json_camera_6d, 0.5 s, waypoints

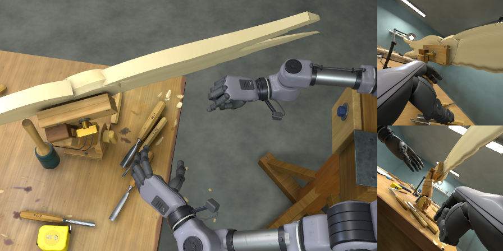R 63 -51 1205, -76 39 52, -64 -27 -72, 0, tips 21 44 80, 20 47 124, 5 44 75, -11 40 66, -27 38 60. L -62 79 1005, 1 -67 74, 89 34 30, 78, tips 15 0 125, 25 -93 125, 5 -93 125, -15 -94 122, -38 -93 107. Base. Camera 2035, 4 -46 -89
{"right": {"position": [0.063, -0.051, 1.205], "rotation": [0.136, 0.881, -0.454, -0.635, -0.274, -0.722], "gripper": 0.000, "thumb": [0.021, 0.044, 0.080], "index": [0.020, 0.047, 0.124], "middle": [0.005, 0.044, 0.075], "ring": [-0.011, 0.040, 0.066], "little": [-0.027, 0.038, 0.060]}, "left": {"position": [-0.062, 0.079, 1.005], "rotation": [0.453, -0.660, -0.599, 0.892, 0.342, 0.297], "gripper": 0.078, "thumb": [0.015, 0.000, 0.125], "index": [0.025, -0.093, 0.125], "middle": [0.005, -0.093, 0.125], "ring": [-0.015, -0.094, 0.122], "little": [-0.038, -0.093, 0.107]}, "base": [0.000, 0.000, 0.000]}

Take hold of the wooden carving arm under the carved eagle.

{"right": {"position": [0.062, -0.050, 1.204], "rotation": [0.136, 0.880, -0.455, -0.634, -0.275, -0.722], "gripper": 0.000, "thumb": [0.021, 0.045, 0.081], "index": [0.021, 0.047, 0.124], "middle": [0.005, 0.044, 0.075], "ring": [-0.012, 0.039, 0.067], "little": [-0.027, 0.038, 0.060]}, "left": {"position": [-0.062, 0.080, 1.003], "rotation": [0.454, -0.661, -0.598, 0.891, 0.343, 0.298], "gripper": 0.078, "thumb": [0.015, -0.001, 0.125], "index": [0.024, -0.093, 0.125], "middle": [0.005, -0.093, 0.125], "ring": [-0.015, -0.093, 0.122], "little": [-0.037, -0.093, 0.108]}, "base": [0.050, 0.084, -0.070]}
